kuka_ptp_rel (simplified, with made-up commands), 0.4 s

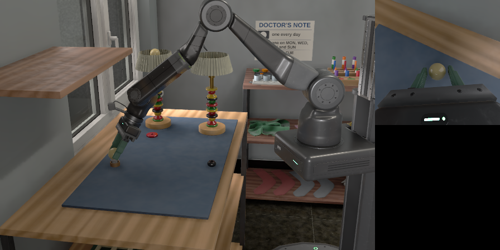R joints 13 61 66 25 24 141, 743 -180 56, 53 5 -85, 10 -100 0, 53. Torso joints 454. Base. Camera 838 1338 699, -22 -91 -34, -97 24 -2

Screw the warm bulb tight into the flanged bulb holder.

PTP_REL {A1 0.03, A2 -0.03, A3 -0.01, A4 -0.02, A5 0.08, A6 0.02}
GRIP(49.8)
